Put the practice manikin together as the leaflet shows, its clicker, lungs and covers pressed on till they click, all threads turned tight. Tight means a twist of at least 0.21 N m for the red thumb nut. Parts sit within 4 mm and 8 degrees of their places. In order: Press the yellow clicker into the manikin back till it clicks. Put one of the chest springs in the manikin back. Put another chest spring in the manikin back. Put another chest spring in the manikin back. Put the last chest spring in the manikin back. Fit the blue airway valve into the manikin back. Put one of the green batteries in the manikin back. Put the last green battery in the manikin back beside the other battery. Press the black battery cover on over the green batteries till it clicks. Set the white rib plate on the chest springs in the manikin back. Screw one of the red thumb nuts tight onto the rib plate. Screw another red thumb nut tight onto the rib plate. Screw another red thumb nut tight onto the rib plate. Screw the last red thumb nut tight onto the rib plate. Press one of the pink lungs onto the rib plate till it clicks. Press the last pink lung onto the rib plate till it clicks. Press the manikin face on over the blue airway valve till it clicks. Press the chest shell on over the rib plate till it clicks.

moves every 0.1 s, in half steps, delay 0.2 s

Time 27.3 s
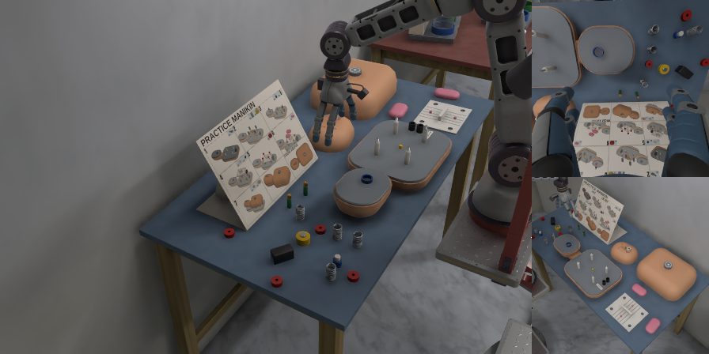C537 R533708585500600499444499417126t518426647i518574647m482574647r482426647e617610557

hold
B500505500
B500518500
B500534500
B500548500
B500554500
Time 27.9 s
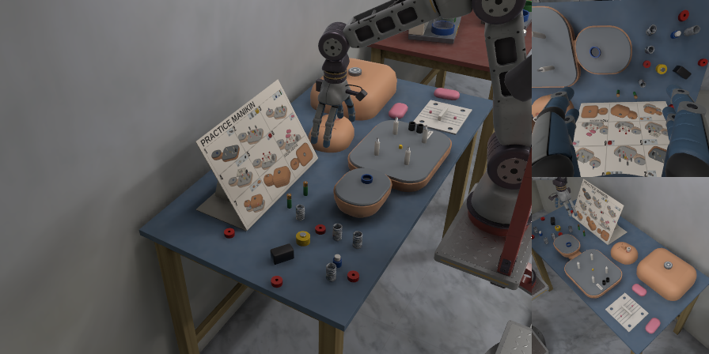C537 R531708581500600499444499417126t518426647i518574647m482574647r482426647e616610555

B500551500
B500541500
B500525500
hold
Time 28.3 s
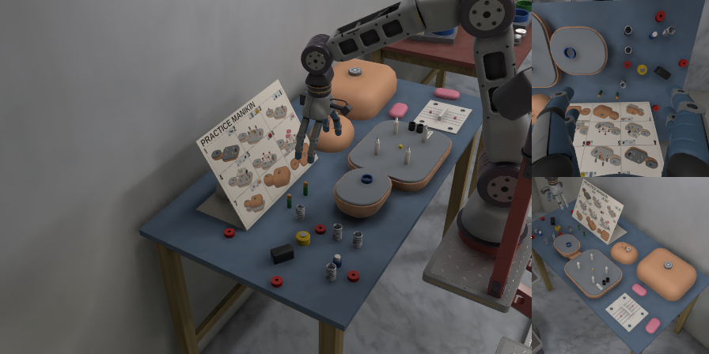C537 R519708564500600499444500417126t518426647i518574647m482574647r482426647e604610538

hold
hold
hold
hold
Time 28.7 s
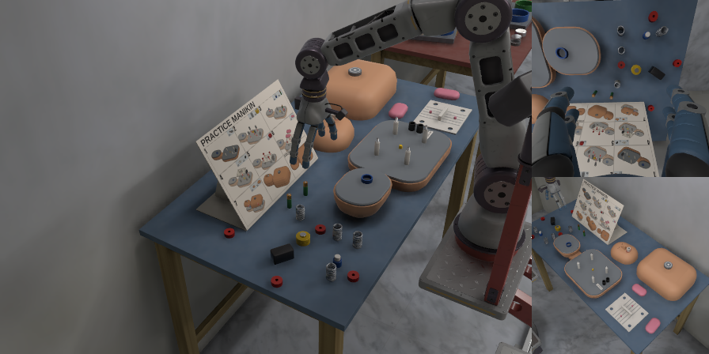C537 R517708561500600499444500417126t518426647i518574647m482574647r482426647e601610533

hold
R494518490500494500500t500503500i500497500m500497500r500503500
R486540479500484500500t500507500i500494500m500494500r500506500
R477566464500464500500t500509500i500491500m500491500r500509500
R473582457500446500500t500510500i500490500m500490500r500510500
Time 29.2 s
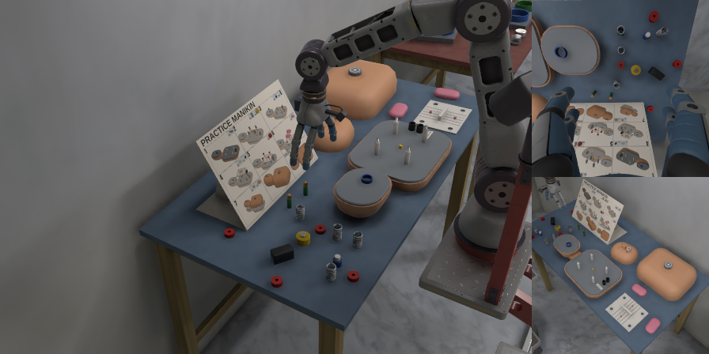C537 R516710560500600499446499416126t518428647i518572647m482572647r482428647e600610533

R471596455500434500500t500509500i500489500m500489500r500511500
R472600459502432500500t500507500i500489500m500489500r500511500
R479600467502434502500t500505500i500489500m500489500r500511500
R483596474500440502500t500505500i500489500m500489500r500511500
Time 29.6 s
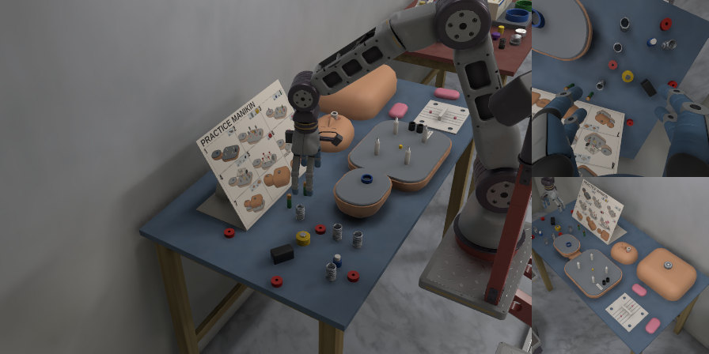C537 R511728551501600499482500402103t518440647i518559647m482559647r482441647e591613533

R491576486500460500500t500506500i500489500m500489500r500511500
R493554492500480500500t500507500i500489500m500489500r500511500
R498526498500492502500t500508500i500489500m500489500r500511500
Rt500509500i500489500m500489500r500511500
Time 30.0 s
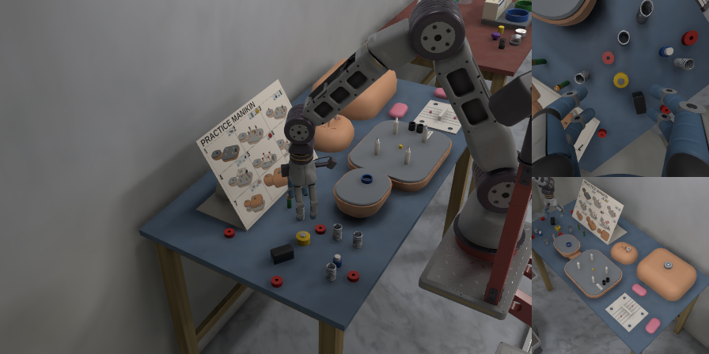C537 R508745547501600500517500401084t518447647i518547647m482547647r482453647e578618533

Rt500509500i500488500m500488500r500512500
Rt500509500i500495500m500495500r500505500
Rt500509500i500495500m500495500r500505500
Rt500509500
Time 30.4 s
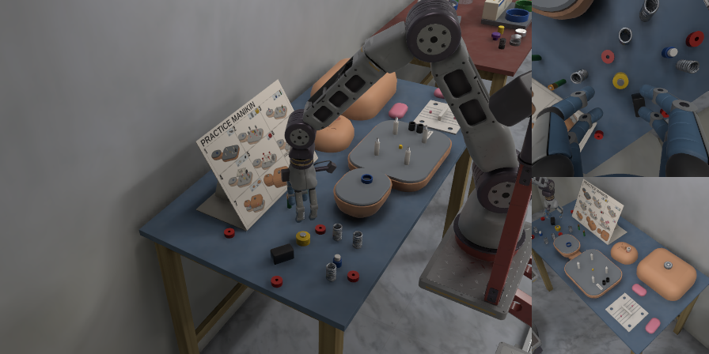C537 R508747546500600500519500402060t518458647i518534647m482534647r482466647e577619534

Rt500505500
Rt500506500
R500506500t500505499i500493498m500493498r500507498e498506500
R498520502t500502500i500500499m500500499r500500499e495520503
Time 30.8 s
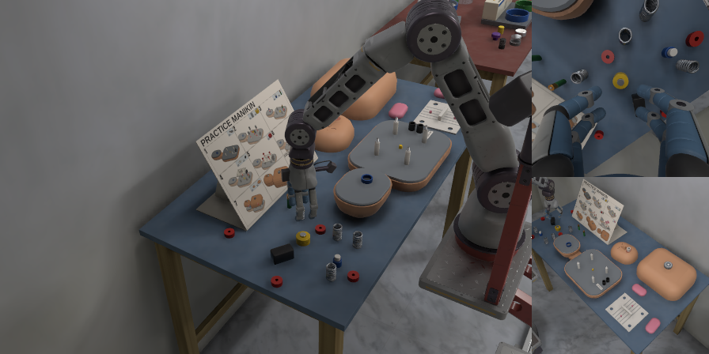C537 R508747546500600500519500402048t518467647i518531647m482531647r482469647e577619534

R498540502t500501500i500501500m500501500r500499500e493534505
R498552502i500503501m500503501r500497501e491544504
R500556500e489546504
R500550500e493542503
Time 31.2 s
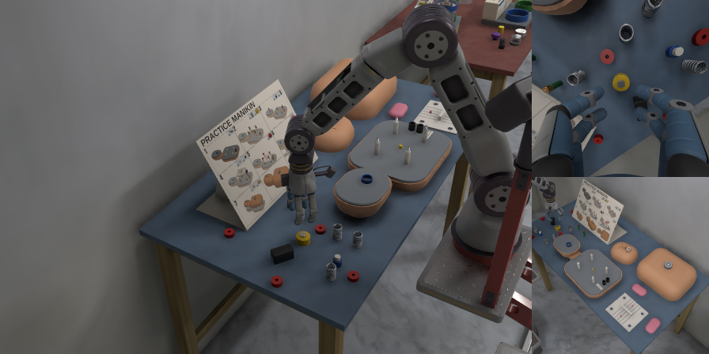C537 R507753547500600500519500402044t518470647i518530646m482530646r482470646e576623534

R502542498e498540502
R502536498e504538501
R502524498e508530500
hold
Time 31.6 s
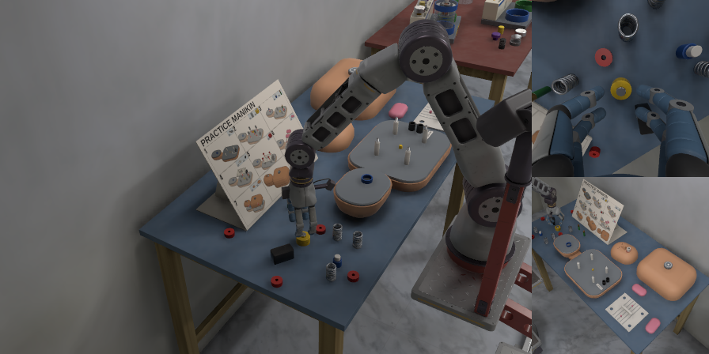C537 R508763547500600500519500402044t518470647i518530647m482530647r482470647e574631535

hold
hold
hold
hold
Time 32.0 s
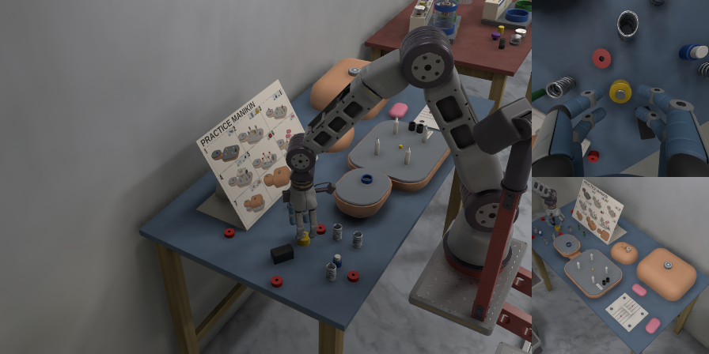C537 R508765546500600500519500402044t518470647i518530647m482530647r482470647e575635535

R502518500
R504536499
R504542499
R502532500
R500518500
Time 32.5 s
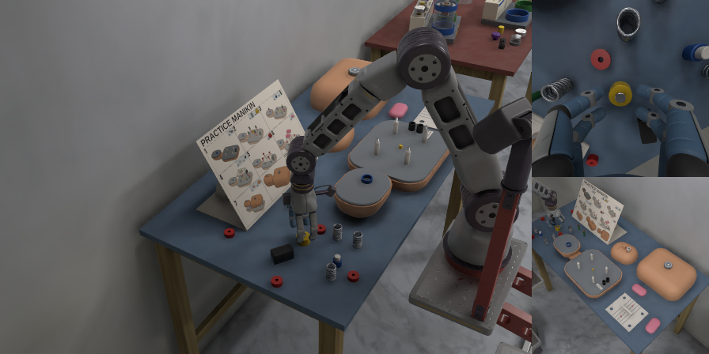C537 R508768546500600500519500402044t518470647i518530647m482530647r482470647e573636535

R500508500
R500500500500502500500
hold
hold
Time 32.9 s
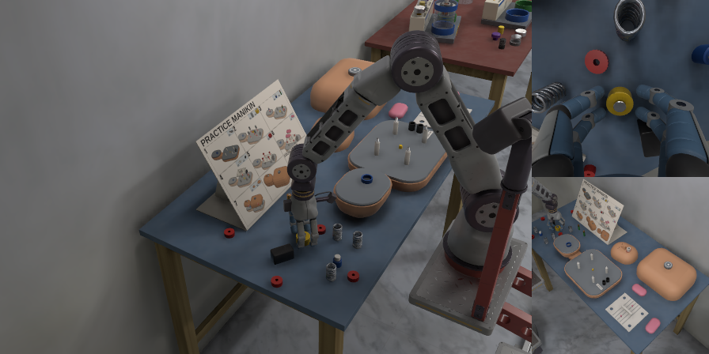C537 R509773546500600500519500402044t518470647i518530647m482530647r482470647e571638536

hold
R500502500t500504500i500496500m500496500r500504500
R500504502t500508500i500492500m500492500r500508500
Rt500510500i500489500m500489500r500511500
Rt500511500i500488500m500488500r500512500
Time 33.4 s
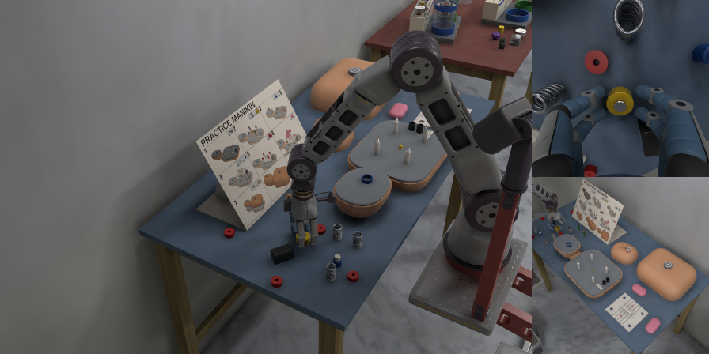C537 R509773546500600500518500402041t518472647i518529647m482529647r482471647e570638536

Rt500506500i500494500m500494500r500506500
Rt500505500i500494500r500506500
Rt500509497i500487495m500486495r500513495
Rt500518492i500474488m500473488r500526488
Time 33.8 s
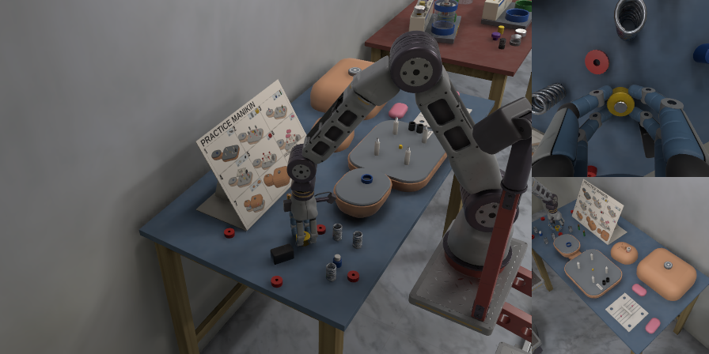C537 R508773547500600500518500402022t518482647i518519647m482520647r482480647e570638536

Rt500519490i500472485m500470485r500528485
Rt500513494i500481492m500479491r500520491
Ri500481492m500479491r500521491
R500498500t499514494i500478490m500477490r500523490
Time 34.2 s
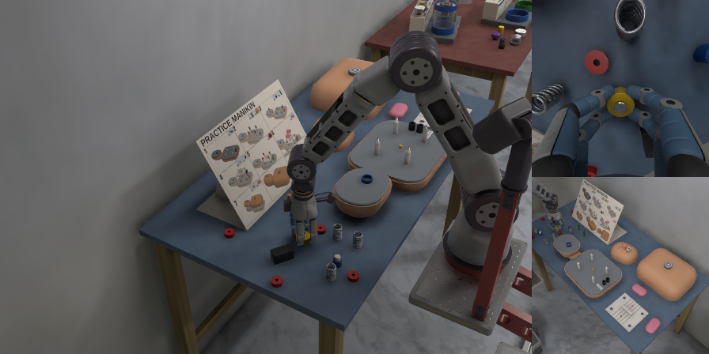C537 R508773547500600500518500402015t519485646i518516646m482517646r482483646e570638536

R500490500t499515493m500476489r500524489
R500480500i500477489
R502458500
R505438505
R518420520500502500500
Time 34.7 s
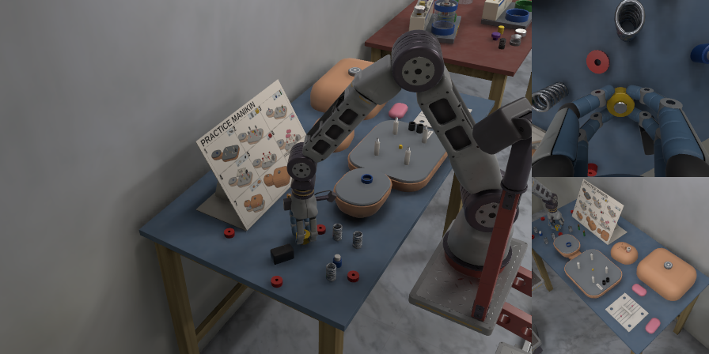C537 R508771547500600500518500402015t520485646i518516646m482517646r482483646e572637536

R537416539500504498500
R557428559500508498500
R570448573500512500500t499516493i500476489m500474488r500525488
R577466580500516500500t499515493i500477489m500476489r500524489
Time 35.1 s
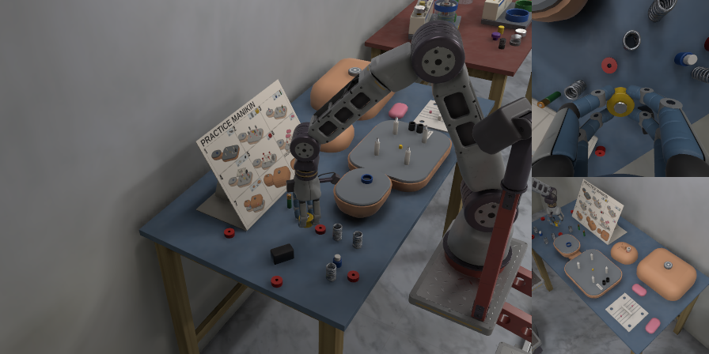C537 R512756551500600500517500401015t520485646i518516646m482517646r482483646e583632535

R580476583500518498500t499517492i500474487m500473487r500527487
R580484585500518498500t499519490i500471485m500469484r500530484
R580486585502518498500t499521489i500468483m500466482r500533482
R580488585502516498500m500467482
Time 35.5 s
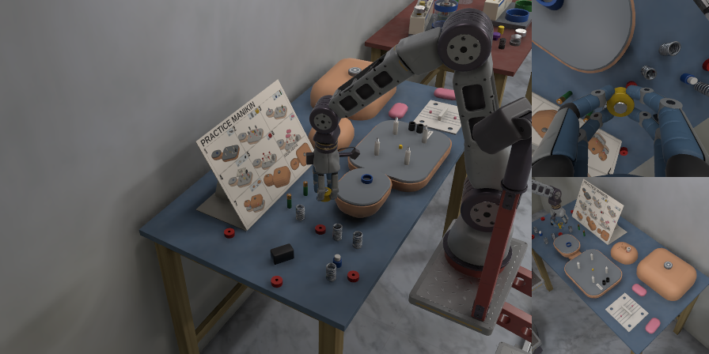C537 R527748566500600499507499400015t520485646i518516646m482517646r482483646e597627538

R580488585500516498500
R580488585500518500500
R580488585502518498500
R580488585502516498500
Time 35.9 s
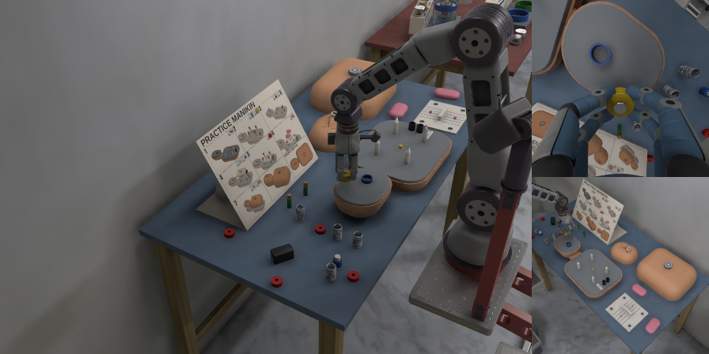C537 R543745584500600499495499400013t520486645i518515645m482517646r482483646e606626539

R577488587500516498500
R579488587500518498500
R579488587502518498500
R580486585502518498500
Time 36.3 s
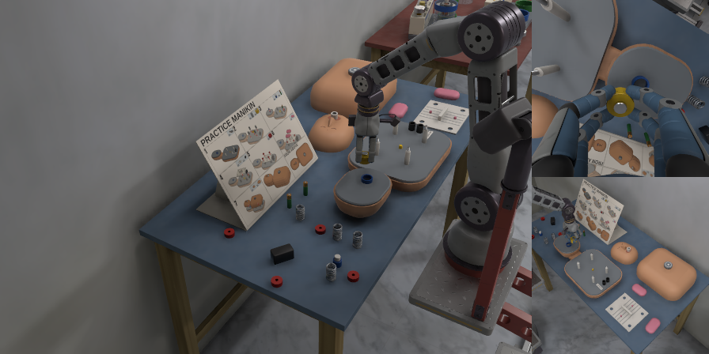C537 R559743601500600499483499401013t520486645i518515645m482517646r482483646e611625542

R578488585500516498500
R579490587500516498500
R579494587502516498500
R576504582502514498500
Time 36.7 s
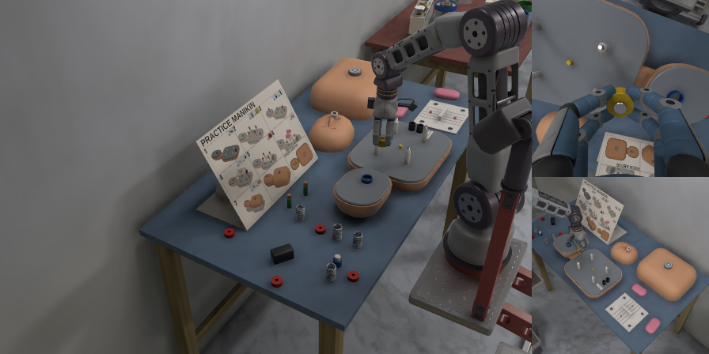C537 R576740619500600499471499404013t520486645i518515645m482517646r482483646e613626547

R568514574500510498500
R548524553
R528526531
R512518513502500500500
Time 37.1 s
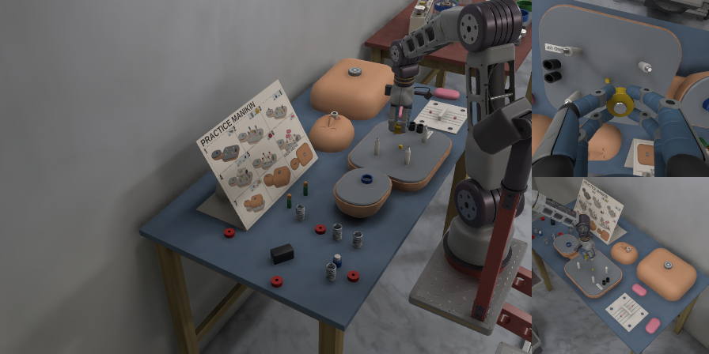C537 R591741635500600500462500408013t520486645i518515645m482517646r482483646e614628557

hold
hold
R498500500
hold
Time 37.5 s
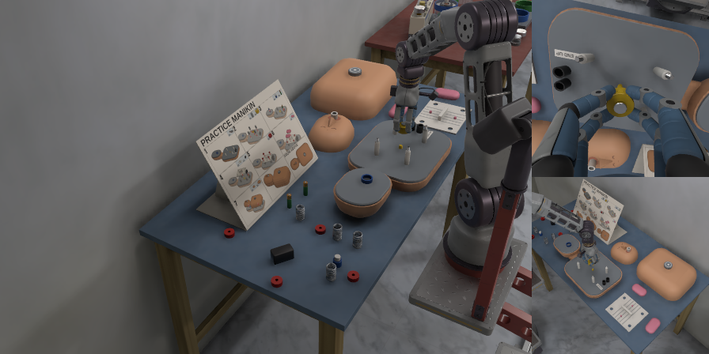C537 R595744640500600500461500408013t520486645i518515645m482517646r482483646e615630562

hold
R498504502502500502500
R497510503501500504500
R498524502
R500538500
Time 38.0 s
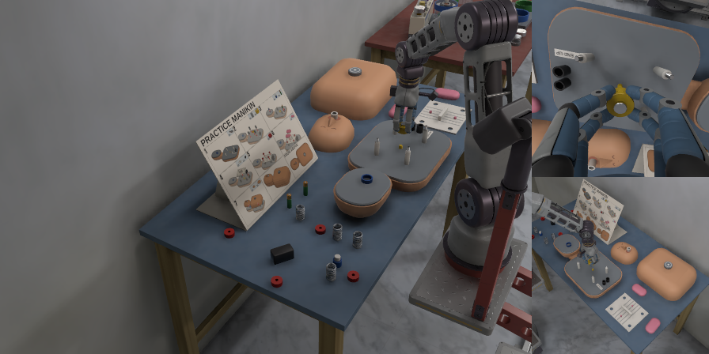C537 R595745640500600500461500408013t520486645i518515645m482517646r482483646e615630562

R500548500
R500552500
R500548500
R500540500
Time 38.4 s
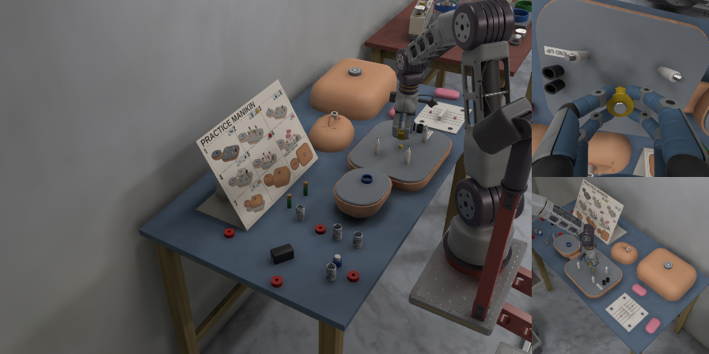C537 R595751640498600500461500408013t520486645i518515645m482517646r482483646e614631565

R500528500502500500500
R500520500
R500510500
hold
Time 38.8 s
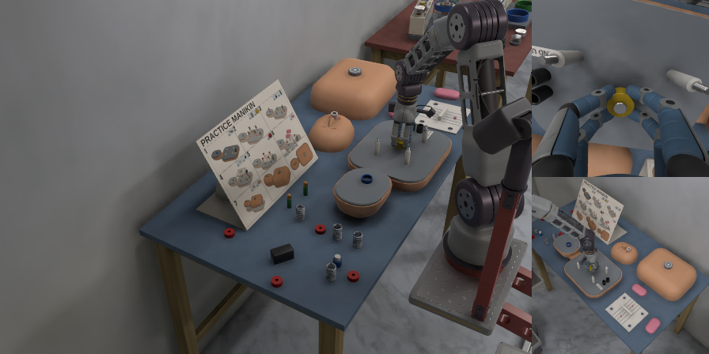C537 R595760640498600501461500408013t520486645i518515645m482517646r482483646e613633570

hold
R500506500
R500514500
R500518500
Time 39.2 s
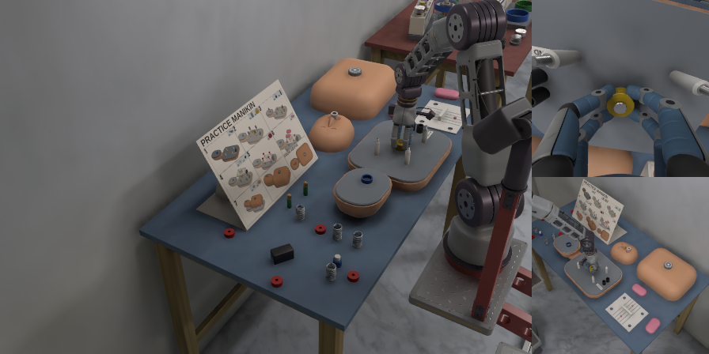C537 R595761640498600501461500408013t520486645i518515645m482517646r482483646e612634571

R500524500
R500530500
R500532500
R500532500
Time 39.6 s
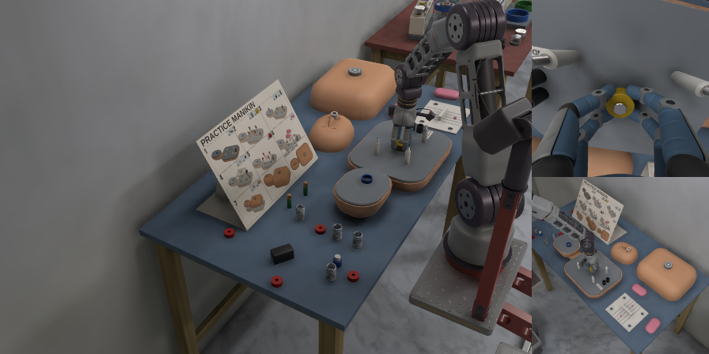C537 R595762640498600502461501408012t520487644i518515645m482516645r482484645e612634572

R500528500
hold
hold
R500520500
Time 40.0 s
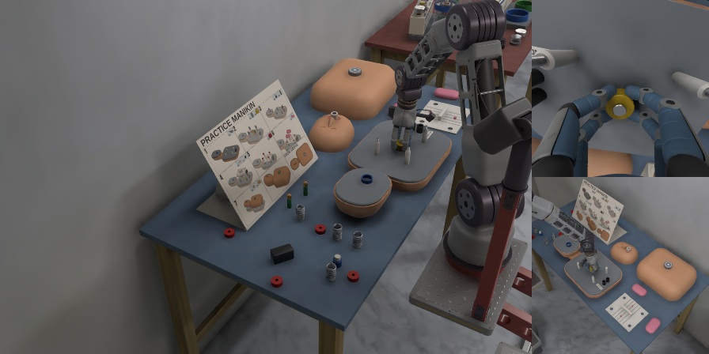C537 R595763640498600501461500408010t521488644i518514644m482516644r482483645e612634572

R500512500
R500506500
R500498500
R500496500
R500494500
hold
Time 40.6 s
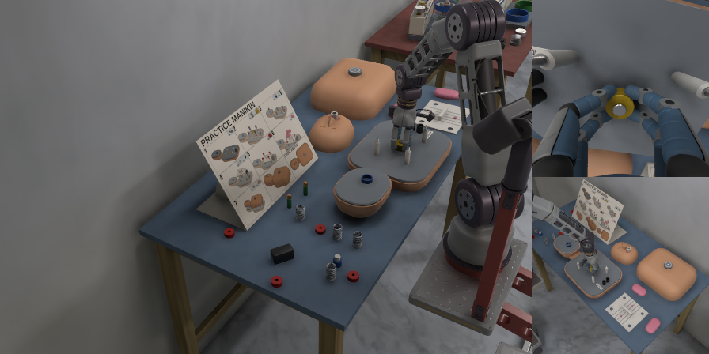C537 R595762640498600501461500408010t521488644i518514645m482515644r482483645e612634572

hold
Rt498518491i500471484m500470485r500532483
R500496500t498511495i500480490m500479491r500524489
R500498500t498497500i500498498m500497499r500505497
R500496500t498486502i500512501m500510502r500491501
R500478500t498485502i500514502m500513502r500490501
R498452498t498485502i500515502m500514502r500489501
R486426489500502500500t499494501i500509501m500507501r500493501
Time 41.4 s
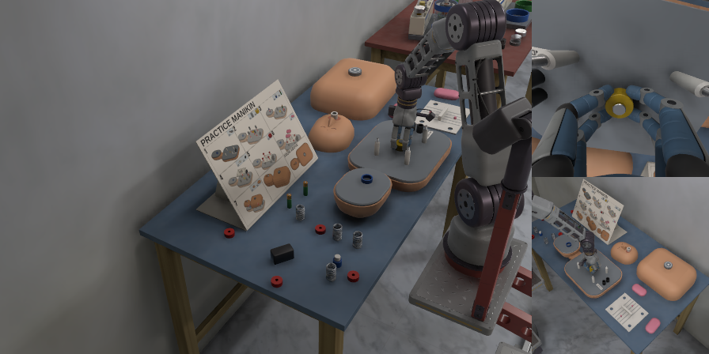C537 R594762640498600501461500408022t520480645i518518645m482519645r482479646e612634571

R468416477498506500500t500499500i500502500m500502500r500498500
R445426461498510500500t500502500m500499500r500501500
R426448447498514500500
R412474436500518500500
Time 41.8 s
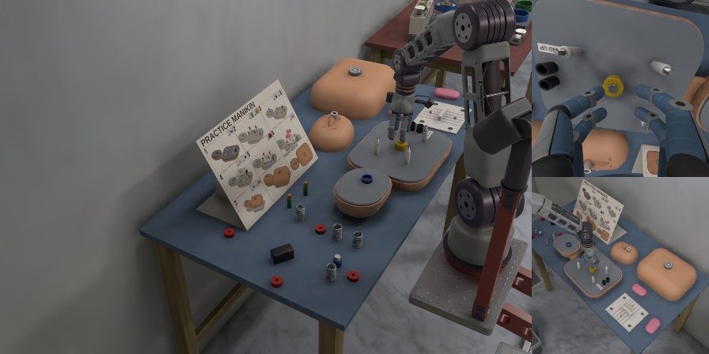C537 R590747637498600501458500409042t518471647i518529647m482529647r482471647e613630562

R406492432500518500500i500499500m500499500
R406508432498518500500
R406514432498518502500
R406518432500520502500
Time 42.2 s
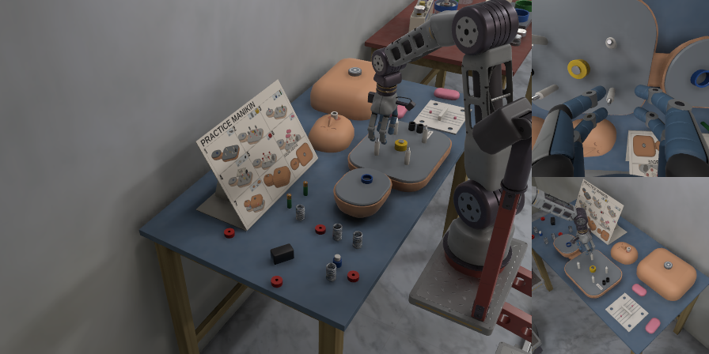C537 R572742624499600501448501415039t518473647i518528647m482528647r482472647e611627553

R406516432500520502500
R408516435498520502500
R408514435498518502500
R406516434500518502500
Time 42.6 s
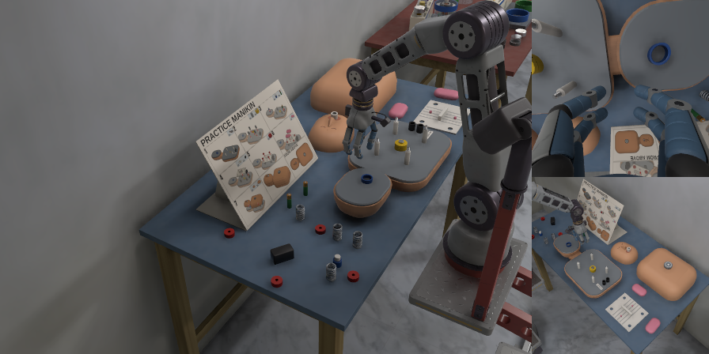C537 R553745610500600501437501423039t518473647i518528647m482527647r482472647e605627550

R406516432500518500500
R406516432498520500500
R406516432498520502500
R406520434500518502500
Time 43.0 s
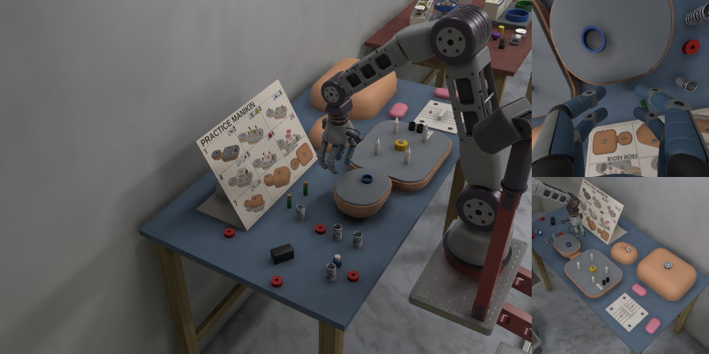C537 R534748596501600501427501431039t518473647i518528647m482527647r482472647e597629549

R408522435500518502500
R413530438498516502500
R422536444498512502500
R445540461
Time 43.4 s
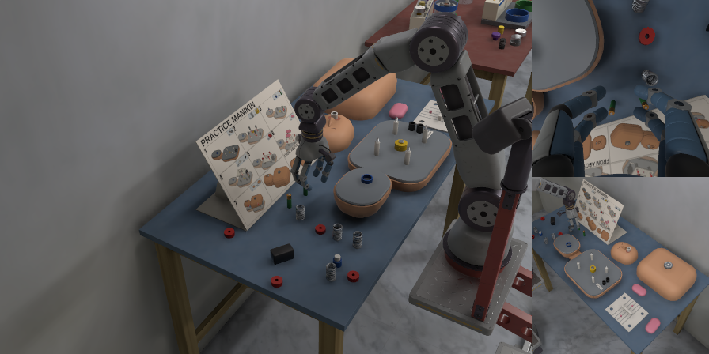C537 R515753582500600501419501442039t518473647i518528647m482527647r482472647e585633547

R470536479
R489522494
R497510497
hold
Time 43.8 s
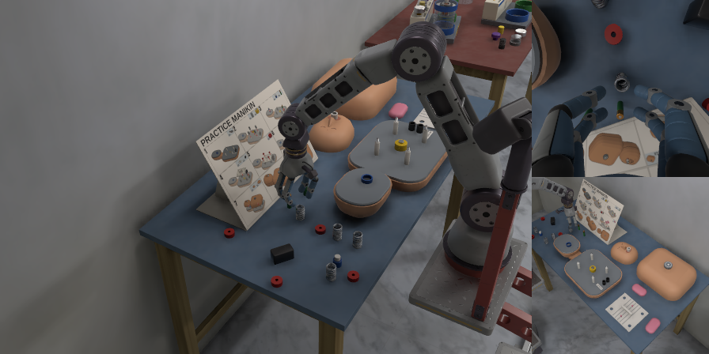C537 R506760575501600500417500445039t518473647i518528647m482527647r482472647e575637547

hold
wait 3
R500500502
hold
hold
